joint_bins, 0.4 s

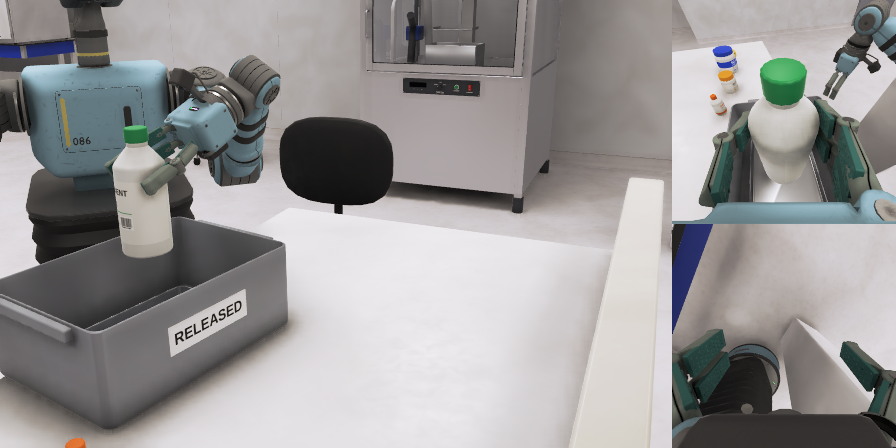R joints 70 14 45 0 -111 0, 555 -355 952, 7 -11 -99, -23 -97 9, 120. L joints 69 0 70 53 -93 144, 597 26 1154, 40 -80 -44, -89 -45 0, 65. Torso joints 308. Camera 1511 -28 1390, -89 32 -33, 34 94 -1

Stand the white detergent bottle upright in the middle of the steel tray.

128 128 128 128 128 128 255 115 128 135 128 132 123 116 128
